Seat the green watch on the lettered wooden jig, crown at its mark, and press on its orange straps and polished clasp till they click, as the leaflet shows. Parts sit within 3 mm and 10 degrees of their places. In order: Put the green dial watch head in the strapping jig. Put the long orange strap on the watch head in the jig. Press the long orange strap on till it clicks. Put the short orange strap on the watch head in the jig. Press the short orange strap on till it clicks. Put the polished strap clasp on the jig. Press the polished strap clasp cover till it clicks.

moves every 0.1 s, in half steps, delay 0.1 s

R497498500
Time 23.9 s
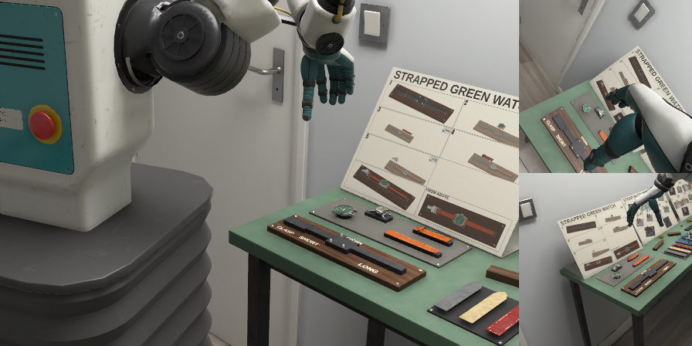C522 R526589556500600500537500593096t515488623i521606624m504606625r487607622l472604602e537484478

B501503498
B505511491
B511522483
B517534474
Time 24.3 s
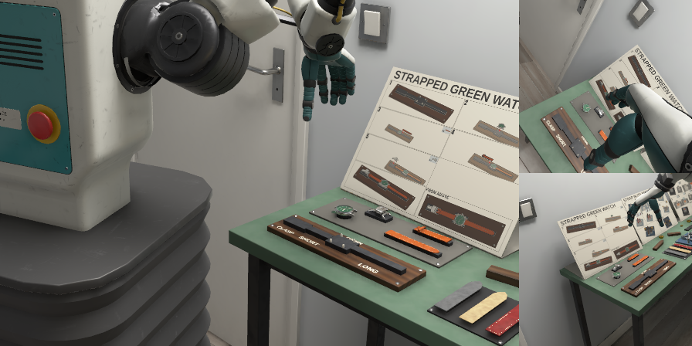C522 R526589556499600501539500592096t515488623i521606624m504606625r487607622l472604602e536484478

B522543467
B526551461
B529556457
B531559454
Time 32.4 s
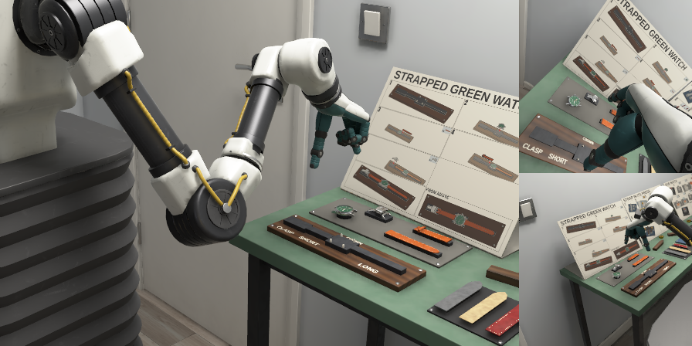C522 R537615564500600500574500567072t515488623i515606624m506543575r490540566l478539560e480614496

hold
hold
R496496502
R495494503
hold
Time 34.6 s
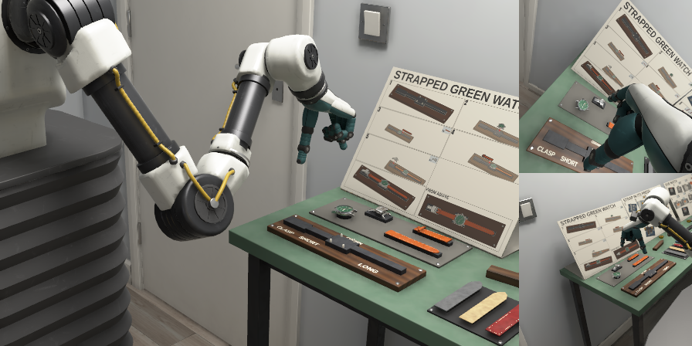C522 R531614568500600500573500568072t515488623i515606624m506543575r490540566l478539560e476614500

R513524525t500512501i500489501
R526546541i500489501
R536560553t500512500i500487500
R544570559t500509500i500494500
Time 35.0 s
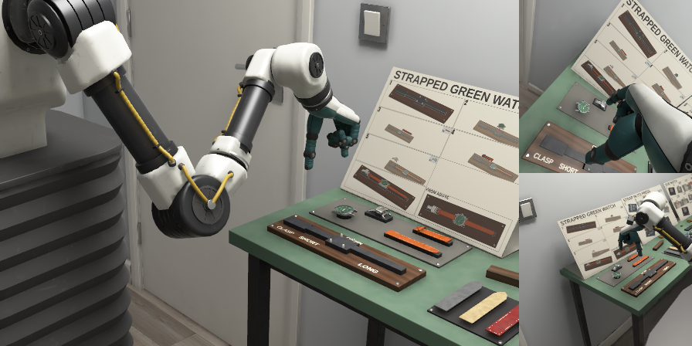C522 R535620572500600500573500568056t515498625i515595625m506543575r490540566l478539560e473616507

R545576561i500494500
R541580554t500505500i500495500m500500499
R530578542t500509500i500489500m500500497r500501498l501500498
R516562524501502498500t500501500i499500500m500501500r500501500l501500500
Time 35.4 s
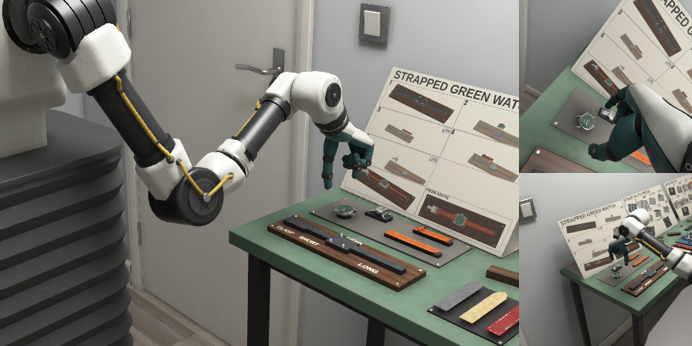C522 R544636584499600500573501568043t515507624i515587625m506543575r490540566l478539560e470617520

R505544510t500498500m500500501r500500501
R499520502i500505500l500500501
hold
R497498500
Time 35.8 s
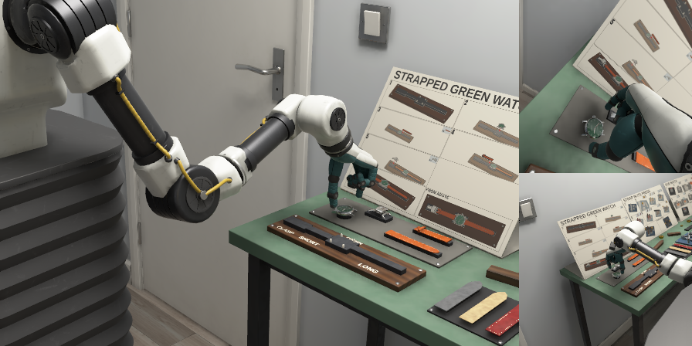C522 R546646587499600500574500568042t515508624i515586625m506543574r490540566l479539560e468617523

hold
hold
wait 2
R497496497
hold
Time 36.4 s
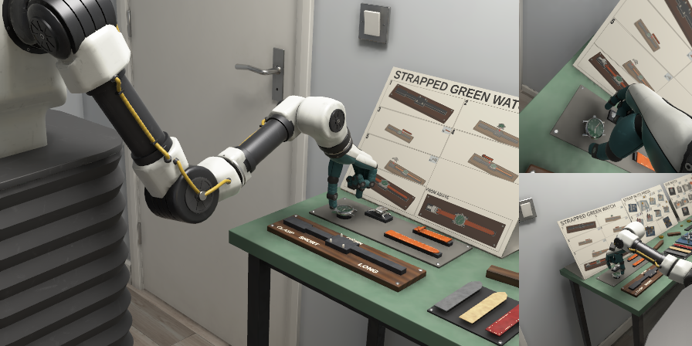C522 R546646588500600500574500568043t515507624i515586625m506543574r490540566l479539560e468617523

hold
hold
R497512500t500505500i500495500
R497524500498500499500
R497528500t500505500i500495500
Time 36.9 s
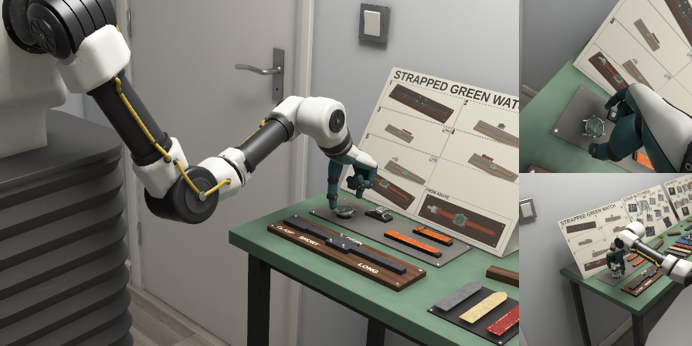C522 R546647587500600500574500568041t515508624i515585625m506543574r490540566l479539560e468617523

R497518500t500504500i500495500
R497510500i500495500
Rt500503500i500495500
Rt500503500i500495500
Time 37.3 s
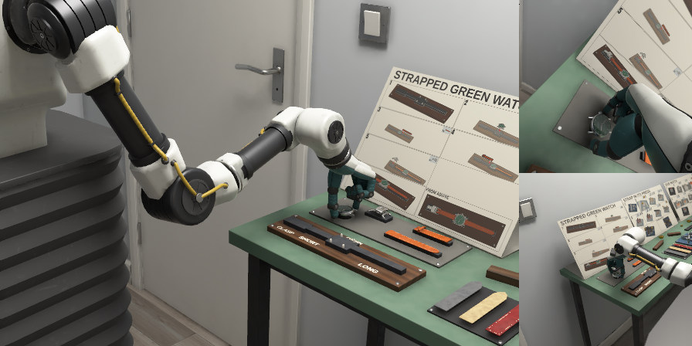C522 R546652587500600500574500568032t515514624i515578625m506543574r490540566l479539560e467618523

Rt500504500i500495500
Rt500504500i500495500
Rt500504500i500495500
Rt500504500i500495500
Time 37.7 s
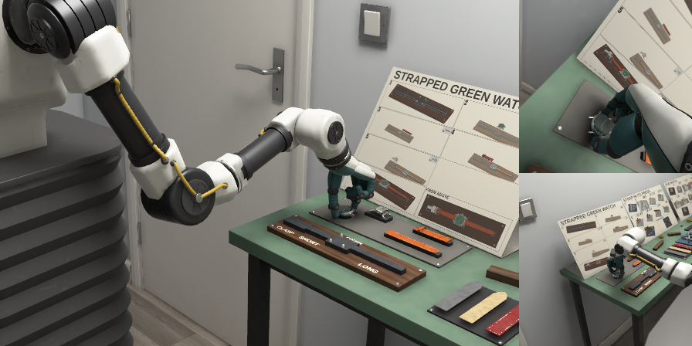C522 R546652587500600500574500568025t515518624i515572625m506543574r490540566l479539560e467618523

Rt500505500i500495500
Rt500503499i500497499
Rt500507498i500493498m500500498r500500498l500500498
Rt500511498i501489497m500500497r500500497l501500497
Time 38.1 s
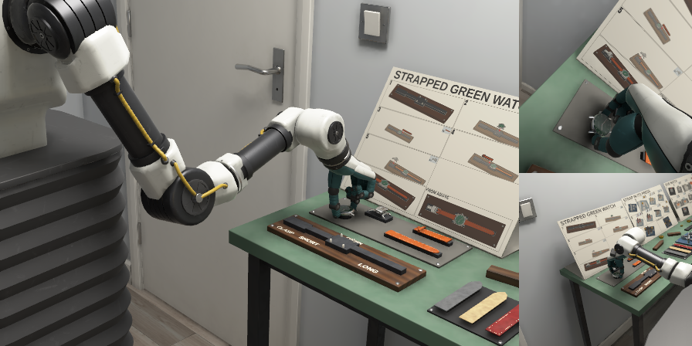C522 R546652587500600500574500568022t515520624i515570625m506543574r490540566l479539560e467618523

Rt501511498m500500497r500500497
Rt501512498m500500497r500500497l501501497
R497488500i502489498m500500497r500500497
R497478500m500500497r500500497l500500498
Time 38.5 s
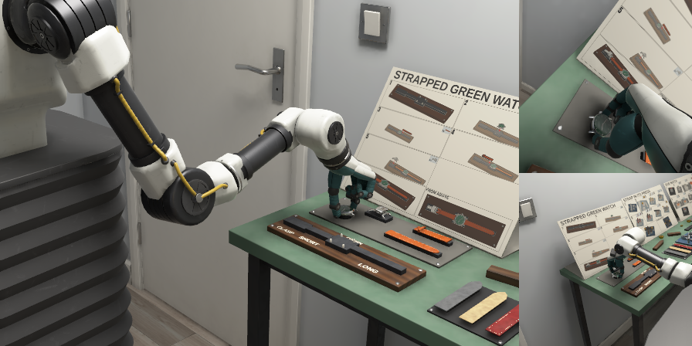C522 R546652587500600500574500568020t515521624i515569625m507543570r490540562l479540556e467618523

R497464492500504500500m500500497r500500497l500500498
R495458475500510500500
R491462452500516500500m500500497r500501497l500501498
R488478431500520500500
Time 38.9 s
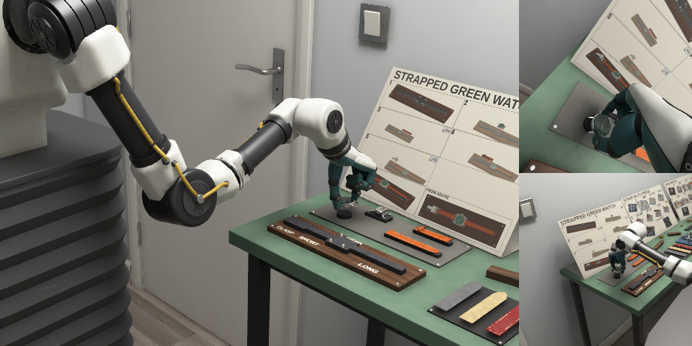C522 R546646584500600500577500564020t515521624i516569625m507543567r490540559l479540554e467618521

R486490419500524500500m500500497l500501498
R485496413500526500500m500501498r499501499
R487496414500526500500
R487496414499526502500
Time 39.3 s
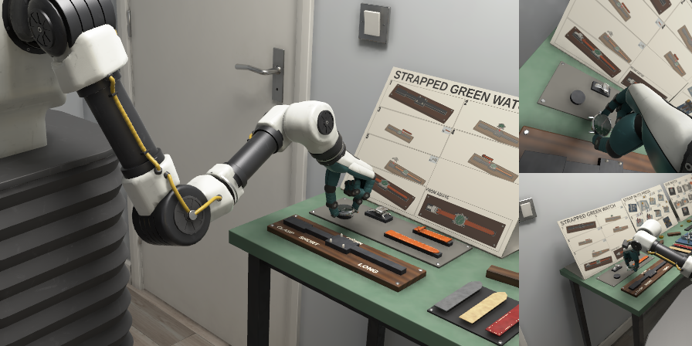C522 R544644567500600500587500550021t515521624i516569625m507544564r490541557l478541552e466620506

R487498420499526502500m500501499r500501499l500501499
R488502431500524500500
R491508450500518500500
R495512472
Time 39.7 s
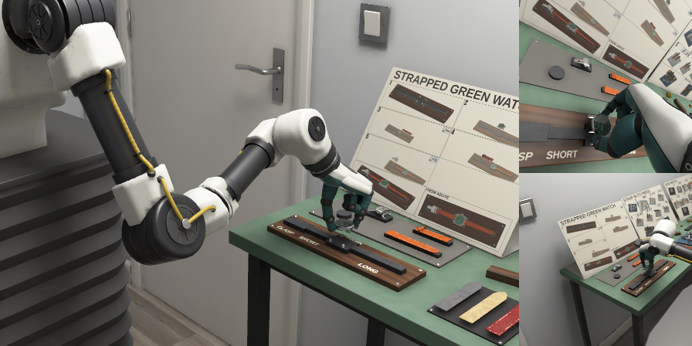C522 R541645552500600500594500534021t515521624i516569625m507545563r490542556l478542551e465617487

R496512489
hold
hold
hold
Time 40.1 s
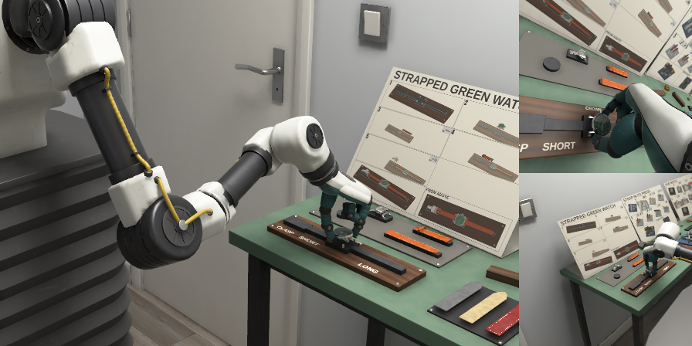C522 R541647549500600500595500532021t515521624i516569625m507545563r490542556l478542551e464616483

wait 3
R500498503
hold
hold
R499496502498502499500
hold
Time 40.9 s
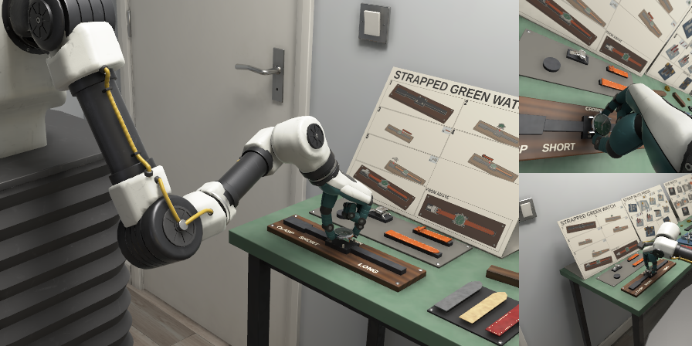C522 R541647549500600500595500532021t515521624i516569625m507545563r490542556l478542551e465616483

R499498502500500500500
R497500500500500500500
R497504500500502500500
R496508502500504500500
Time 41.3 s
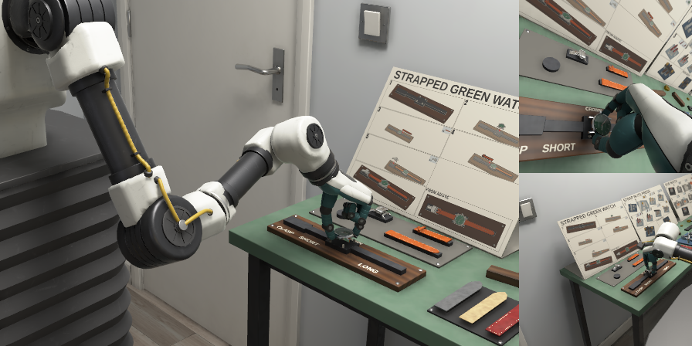C522 R541647549500600500595500532021t515521624i516569625m507545563r490542556l478542551e464616484

R497510503t502511498r500501500
R499508502
R499504502
hold
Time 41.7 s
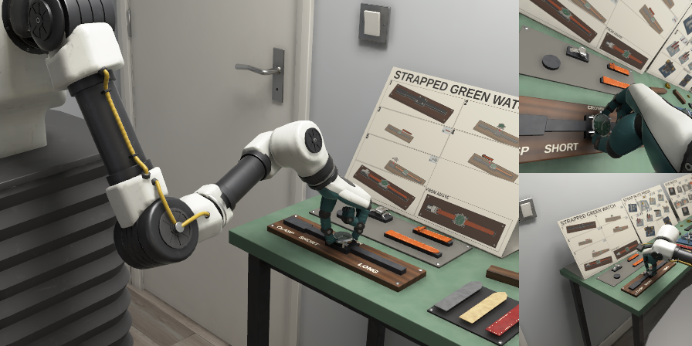C522 R541649549500600500595500530021t515521624i516569625m507545563r490543556l478542551e463617485

hold
Rt502509499i501491498
R499496502t501503499i500497499
Rt500499500i500501500
Rt500497500i500503500
Rt500495500i500505500
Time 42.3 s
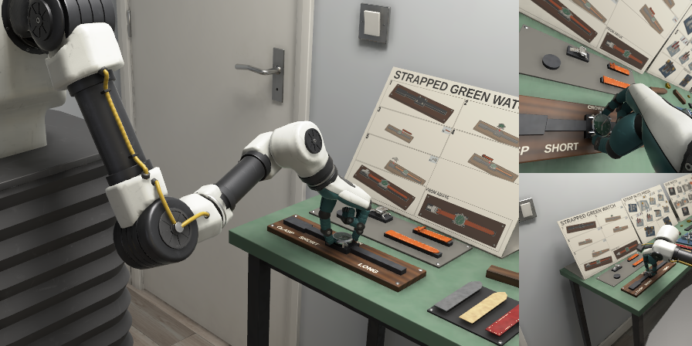C522 R541650549500600500595500530022t515520624i516569625m507545563r490543556l478542551e463617485

Rt500493500i500510500m500499505r500500503l500499501
Rt500496500i499508500m500499506r500499504l501498505
Rt500499500i499504500m500500506r500498507l500498504
R499494502m500500506r500499504l501498506
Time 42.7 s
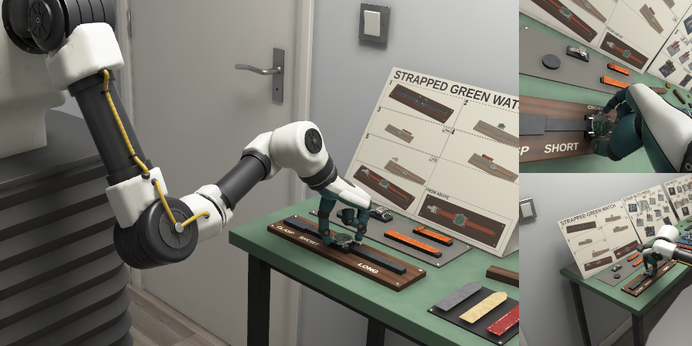C522 R541650549500600500595500530033t515513624i515579625m507544567r490543558l478541552e463617485

R499482502m500499505r500500503
R503468503m500499504r500500502l501500504
R526460512500488500500r500500502l500500502
R551462526501472498500
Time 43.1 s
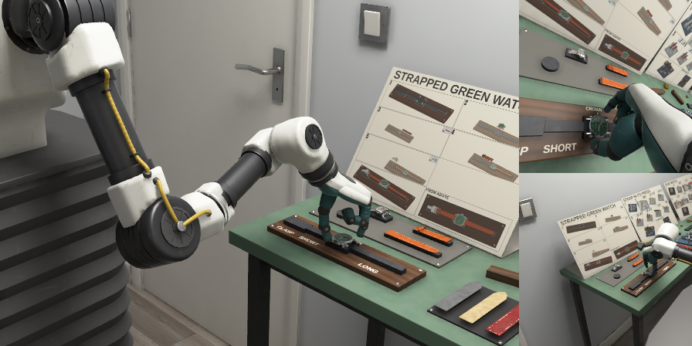C522 R541647549500600500595500530032t515514624i515579625m507543573r490541564l479539558e464616484

R576476537501464498500r500499501
R588492542501462498500r500499501
R588504542501462498500
R579508540503464497500
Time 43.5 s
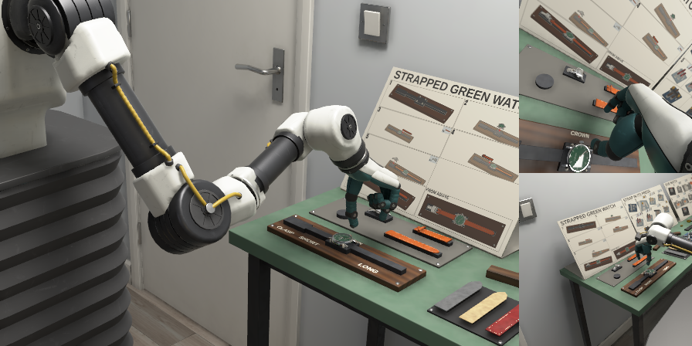C522 R553642555500600500588500547032t515514624i515579625m507543574r490541565l478539559e476612490

R553514527503470497500
R525520514501478498500
R507516504500488497500
hold
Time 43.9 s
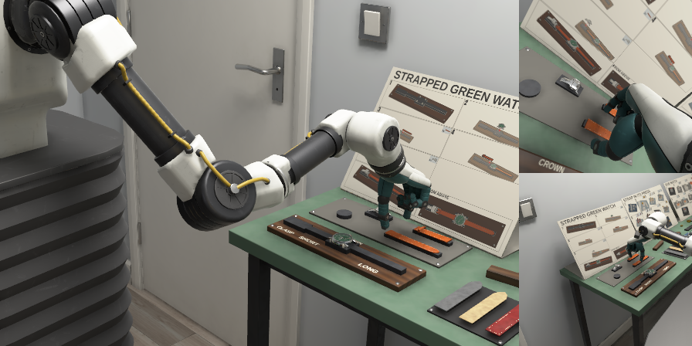C522 R568646561501600501573499568032t515514624i515579625m507543574r490540565l478539559e484608500

R497498500
hold
hold
hold
hold
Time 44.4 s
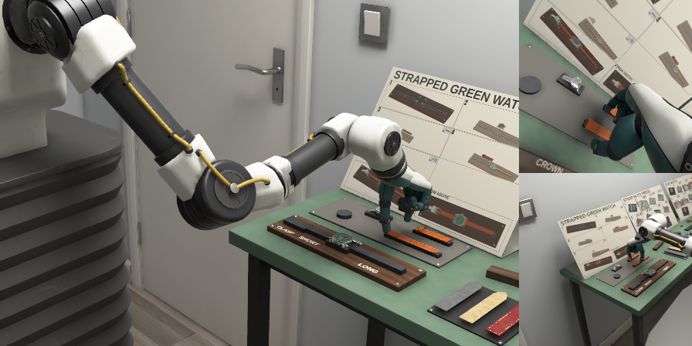C522 R568647562502600501572498569032t515514624i515579625m507543574r490540565l478539559e484608500

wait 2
R496512499500498500500t500505500i500495500
R496526499
R496528499t500505500i500495500
R496518502t500504500i500494500
R497508500t500503500i500494500
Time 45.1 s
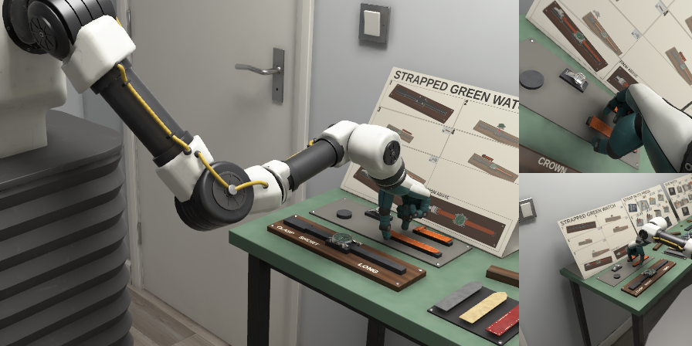C522 R568651561501600501572498570025t515519624i515575625m507543574r490540565l478539559e483609501

Rt500503500i500494500
Rt500503500i500494500
Rt500504500i500494500
Rt500504500i500494500
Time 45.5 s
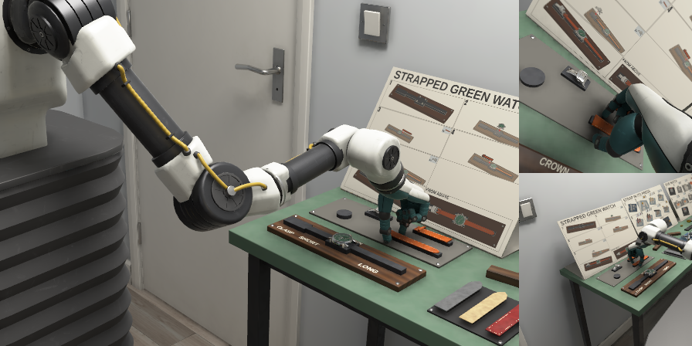C522 R568653561502600501572498570019t515522624i515569626m507543574r490540565l478539559e482609501

Rt500504500i501494500
Rt500504500i501494500
Rt500504500i501494500
Rt500504500i501494500
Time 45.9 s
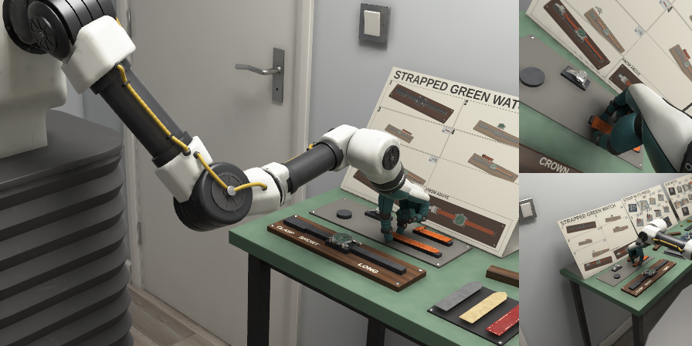C522 R568653561502600501572498570011t515526624i516561626m507543574r490540565l478539559e482609501

Rt500501500i500496499
Rt500504499i501494498m500500498r500500498l501501498
R497498500i501494497m500500497r500500497
Rt500505499m500500497l501500497
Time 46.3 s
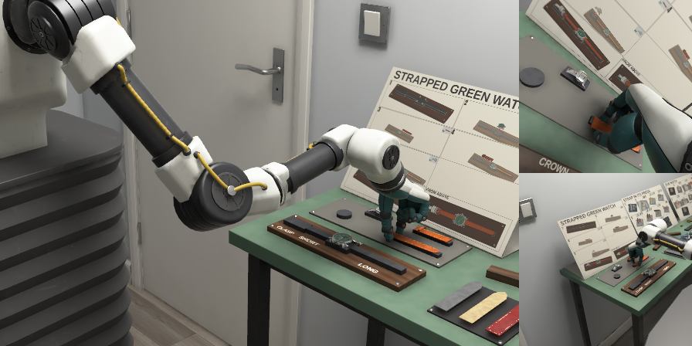C522 R568653561502600501572498570009t515527625i516559626m507543574r490540565l478539559e482609501

Rm500500497r500500497l500500498
Rm500500497l500500498
Rm500500497r500501498l500501498
hold
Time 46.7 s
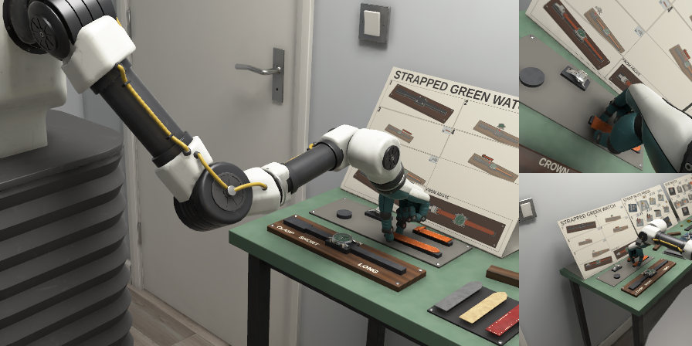C522 R568653562502600501572498570008t515528624i516558625m507544570r490540561l479540556e482609501

hold
hold
R497484500
R497468500
R497448500
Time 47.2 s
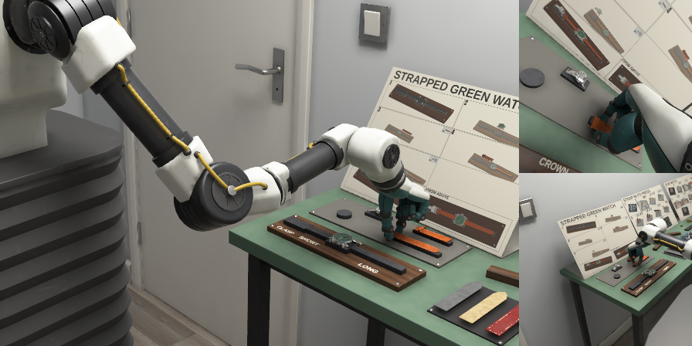C522 R568651561502600501572498570008t515528624i516558625m507544568r490541560l479540555e482609501

R496436499
R491426492
R483426480502502501500
R467448458
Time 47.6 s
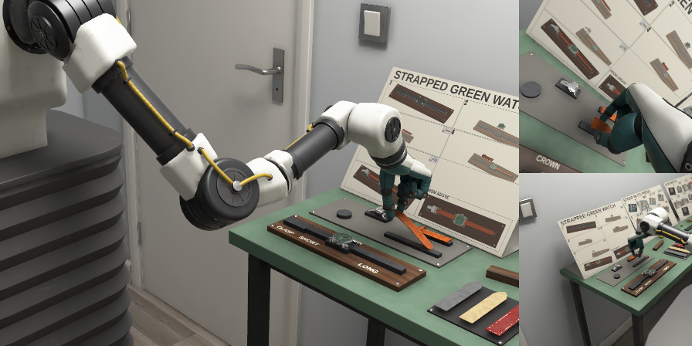C522 R567639560502600501572498570008t515528624i516558625m507544568r490541560l479540555e485607497

R453474441500502500500
R443490432500502500500t501505499i500496499r500500499
R441498433
R443514443
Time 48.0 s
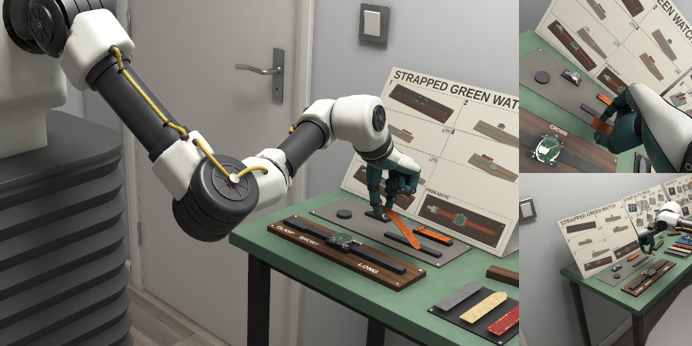C522 R558634548502600501573497568008t515528624i516558625m507544568r490541560l479540554e485599476

R449532458500502503500
R462546483
R479552503
R489544509
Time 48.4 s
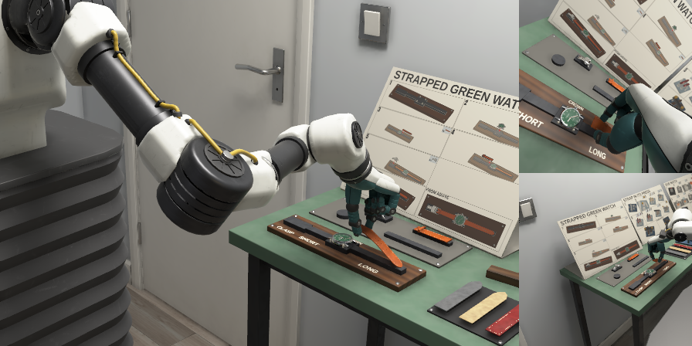C522 R549640541501600502574498567008t515528624i516558625m507544568r490541560l479540554e483587459

R493530508
R496514505
R497504503
hold
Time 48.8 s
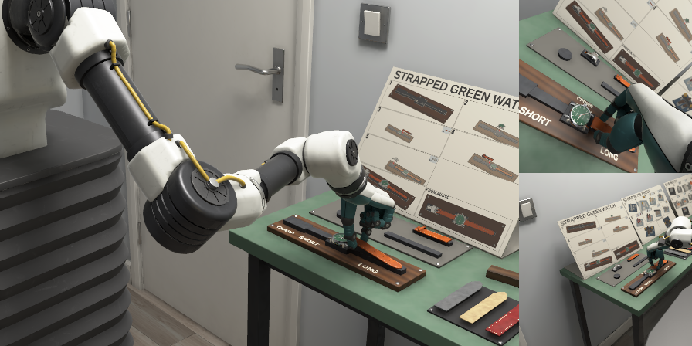C522 R548647542501600502574498568008t515528624i516558625m507544568r490541560l479540554e478596463

hold
R499500504
R499504504500496500500
R499508504500494500500
